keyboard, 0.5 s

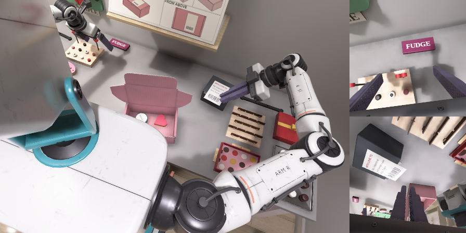R 237 653 463, -64 77 4, -7 0 -100, 9. L -329 730 817, 17 91 38, 91 0 -41, 128. Base. Camera 1601, 6 87 49, 100 -7 0

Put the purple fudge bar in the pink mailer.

B 77 0 0.0
